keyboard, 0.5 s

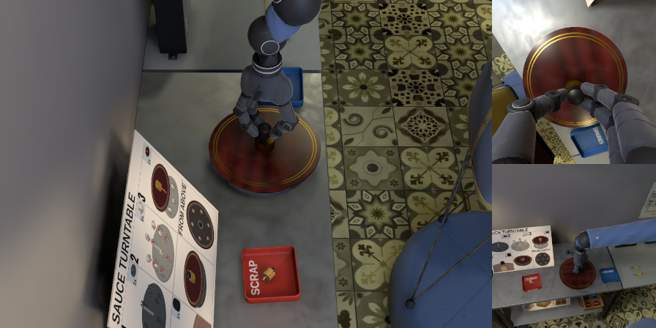R 32 1314 1199, 0 100 0, -88 0 48, 18, tips 0 -21 176, 15 21 177, -15 20 177. Base. Camera 1422, -1 77 64, 100 1 0

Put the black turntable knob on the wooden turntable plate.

> d1 f6 w1 x15
